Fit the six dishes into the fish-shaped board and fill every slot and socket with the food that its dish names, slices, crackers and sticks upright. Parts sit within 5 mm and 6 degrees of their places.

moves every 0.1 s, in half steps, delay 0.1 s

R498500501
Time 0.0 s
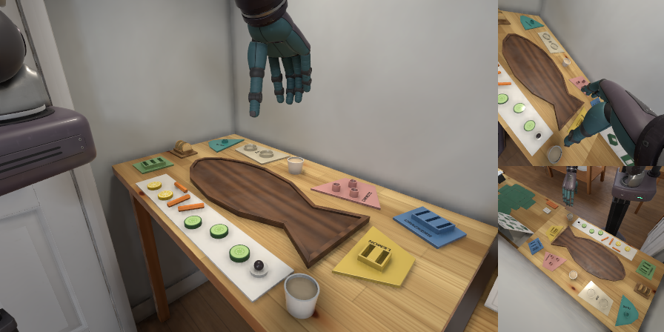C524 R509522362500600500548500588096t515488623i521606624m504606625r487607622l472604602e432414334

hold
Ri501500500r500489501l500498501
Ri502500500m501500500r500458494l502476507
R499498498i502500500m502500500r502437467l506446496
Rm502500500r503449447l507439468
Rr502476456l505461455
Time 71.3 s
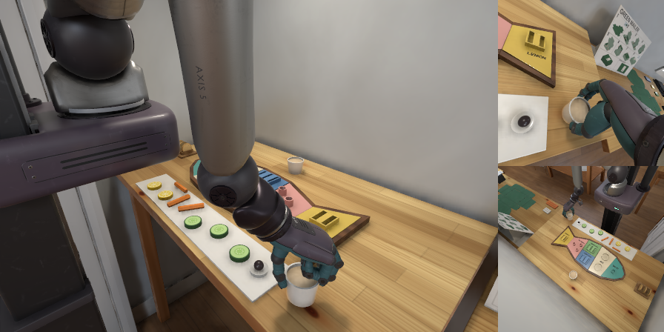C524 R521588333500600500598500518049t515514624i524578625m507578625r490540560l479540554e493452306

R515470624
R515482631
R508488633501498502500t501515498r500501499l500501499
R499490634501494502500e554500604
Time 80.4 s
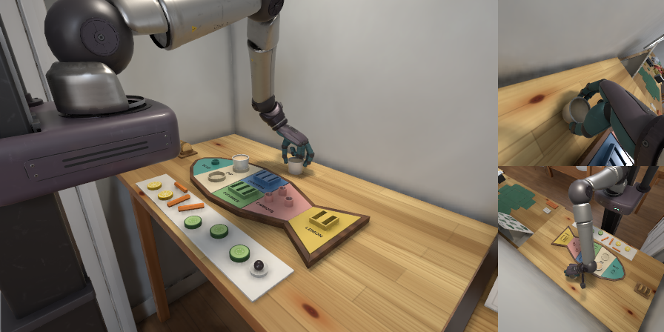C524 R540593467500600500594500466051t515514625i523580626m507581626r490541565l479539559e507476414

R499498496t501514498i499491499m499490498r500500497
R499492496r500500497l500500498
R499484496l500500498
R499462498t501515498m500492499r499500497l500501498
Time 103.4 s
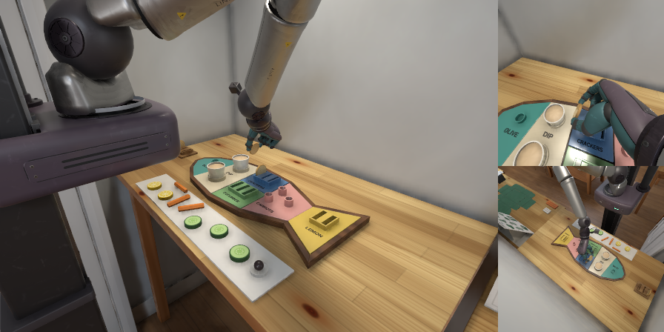C524 R506572448464584541576500565020t515522624i515570625m506545564r490543557l478541551e523466349

R536530464503502503500
R523536477503502501500
R512542487
R506542494
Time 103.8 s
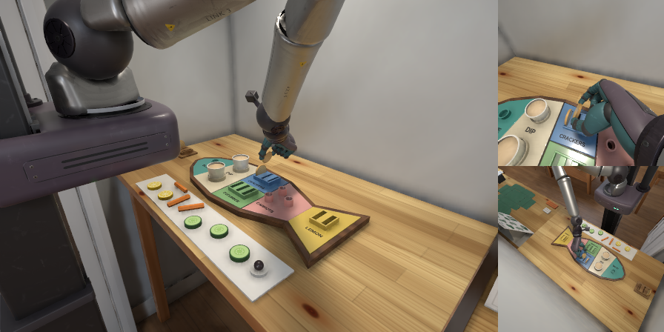C524 R514577440463582544576500565020t515522624i515570625m506545564r490543557l478541551e522475336

R499528498
hold
R497502499
R497500499
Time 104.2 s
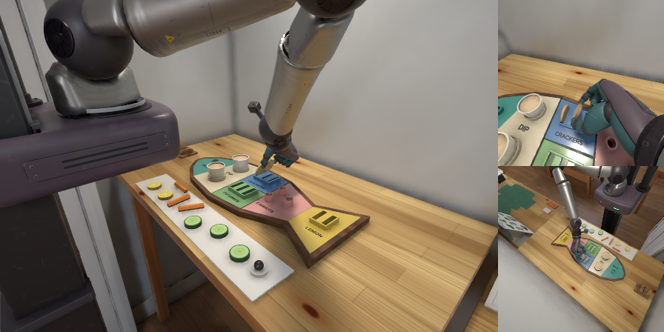C524 R515582439463582544576500565020t515522624i515570625m506545564r490543557l478541551e523481334

hold
hold
hold
R498498501
R496498501
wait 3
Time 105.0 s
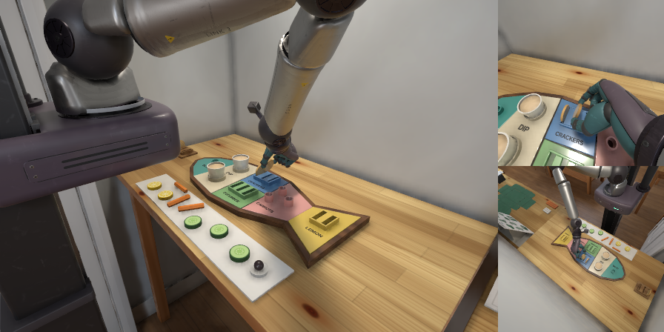C524 R515583440463582544576500565020t515522624i515570625m506545564r490543557l478541551e524481334

R498512501
R498524501502498499500
R498528501
R499522498
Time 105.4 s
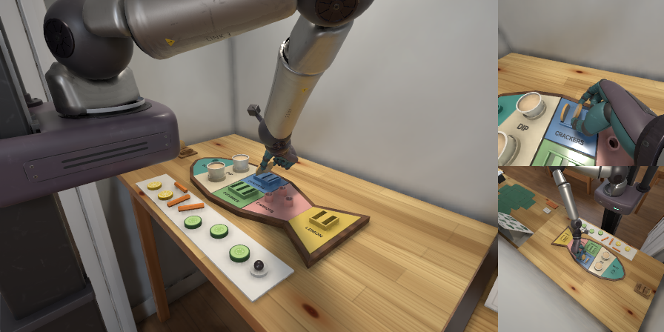C524 R515585440463582544576500565020t515522624i515570625m506545564r490543557l478541551e524483334

R502512495500500500500
R502506495
R497504499491500493500
R491502505482500485500
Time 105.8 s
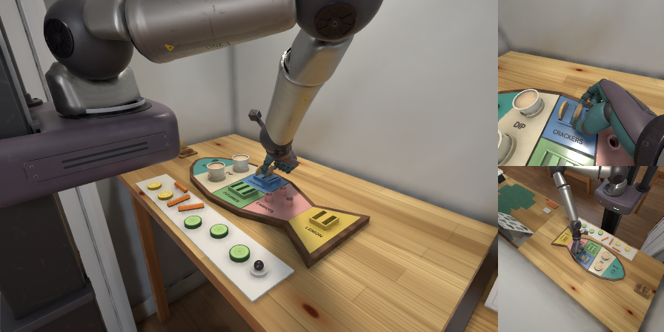C524 R516588439463582544576500565020t515522624i515570625m506545564r490543557l478541551e524487333

R487502511473500478500
R486504515470500475500
R488506513469500473500
R490508512472500474500
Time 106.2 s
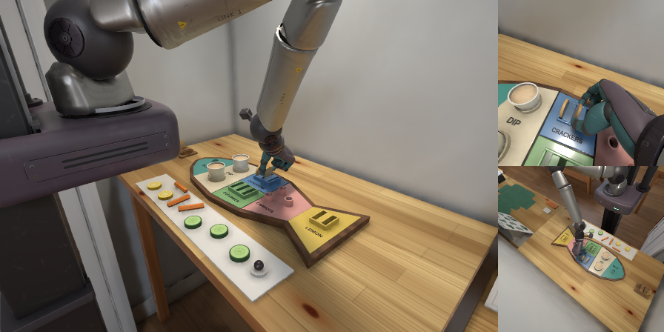C524 R514589441473591531576500565020t516522624i515570625m506545564r490543557l478541551e526474352

R492506507479500482500
hold
hold
hold
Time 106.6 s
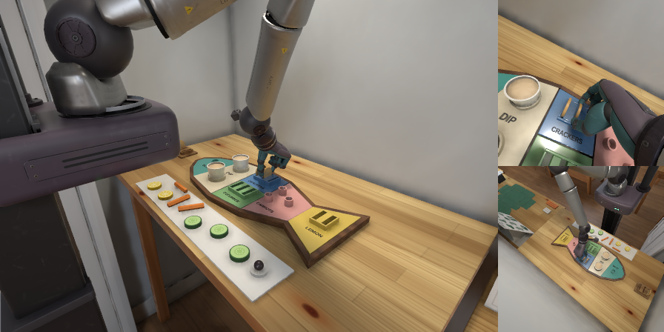C524 R514590442483596520576500565020t516522624i515570625m506545564r490543557l478541551e522465372

hold
R499498498t500506499i500495499
R500496500t500502500i500498500
R499494498t500499500i500501500
R499492498t500497500i500503500
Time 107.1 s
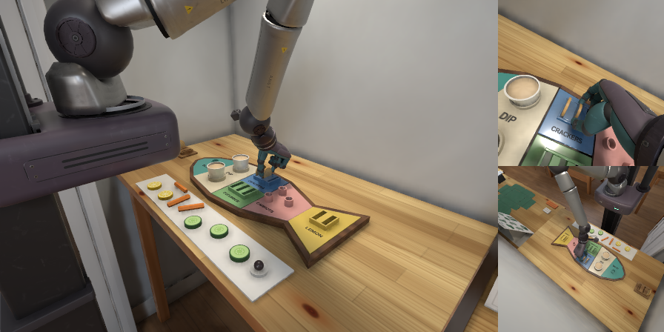C524 R514590442482596520576500565020t515522624i515570625m506545564r490543557l478541551e522464372

R497488499t500495500i500505500
R498482501t500498500i500502500m500499503r500499502l500499501
R491464505t500493500i500508500m500499505r500498504l500499504
R482446515t500491500i500510500m500499507r500499503l500499503e476450509
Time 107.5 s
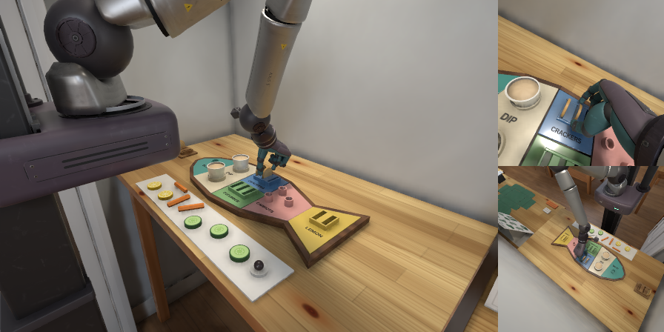C524 R513588442482596520576500565026t515518624i515574625m506544564r490542557l478541552e521463372

R458442536m500500506r500500502l501498503
R432454560m500500505r500500502l501498503
R411472579l501499503
R405486585r500500502
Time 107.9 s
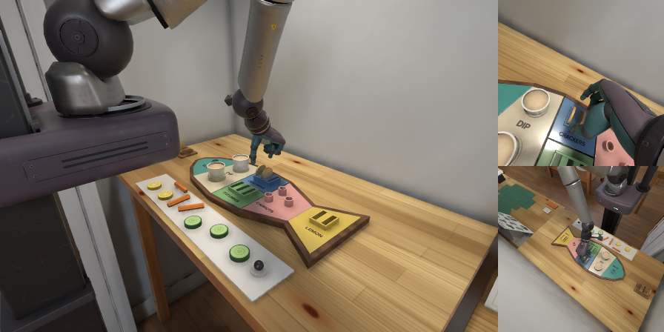C524 R508580447482596520576500565039t515510624i515584625m506543572r490541561l479539556e516454377

R403494586m500500501r500500502l500500502
R403498586502498499500r500500502e459508600
R403498586r500500502e454516597
R403498584r500500502l500501501e450516592
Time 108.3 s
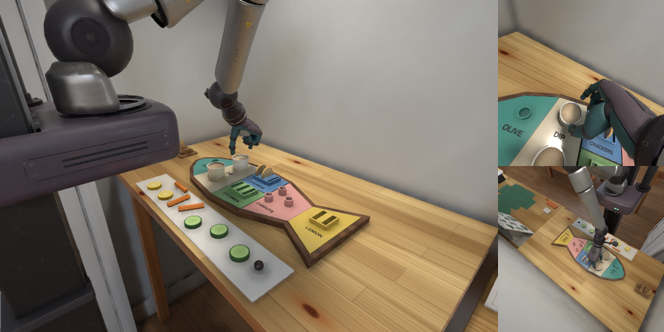C524 R491578463482596520576500565039t515509624i515584625m506543574r490541563l478539558e508453396

R403498586e443514591
R403498586r500499501e439516586
R403498586r500499501e437516580
R403498586500498500500e434520577
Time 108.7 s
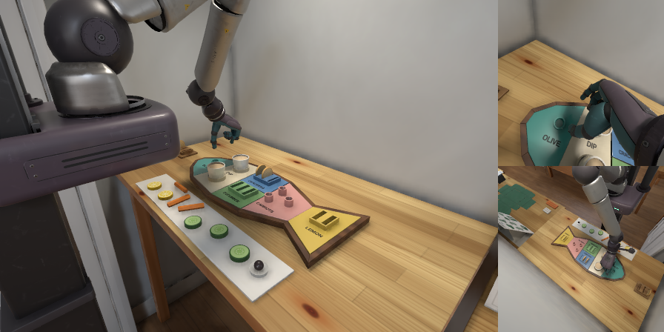C524 R474578478482596520575500566039t515509624i515584625m506543574r490541565l478539559e499456412

R405498583
R405498583
R405498585
R403498586
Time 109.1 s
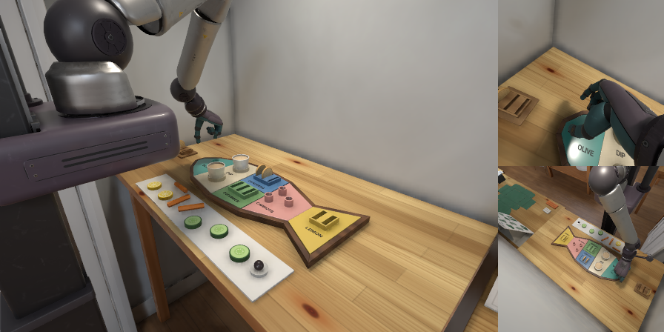C524 R458578493482596520575500567039t515509624i515584625m506543574r490540566l478539559e487459425

R403498586e434538553
R405498583503498501500
R408500582
R413502576
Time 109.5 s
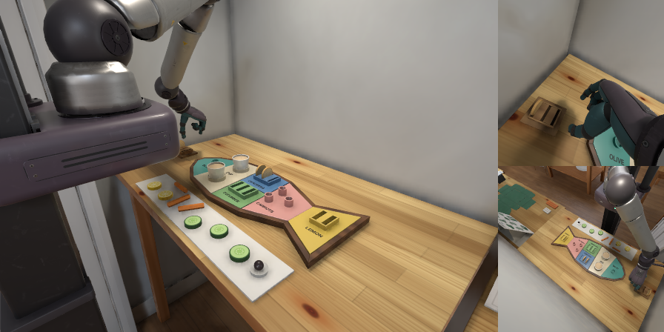C524 R441578509482596520574500567039t515509624i515584625m506543574r490540566l478539559e475465435

R427508564
R443516548500500500500
R464524530
R478530516
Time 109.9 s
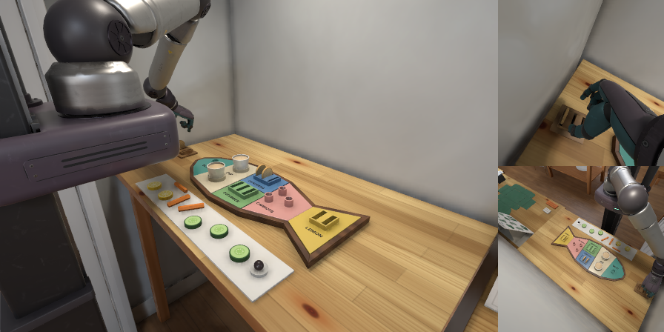C524 R427580521482596520574500567039t515509624i515584625m506543574r490540566l478539559e465473441

R489524506
R496512501
hold
hold
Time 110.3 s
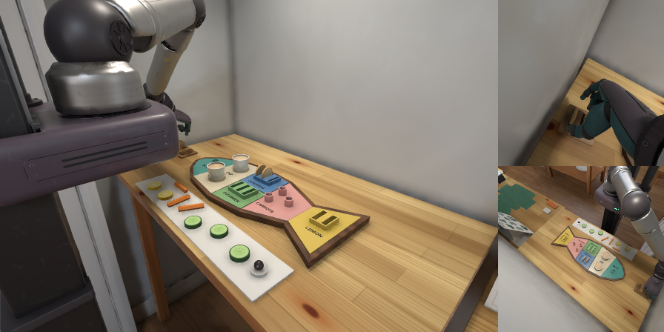C524 R425584524481596520574500567039t515509624i515584625m506543574r490540566l478539559e461478443

hold
hold
hold
R502496495
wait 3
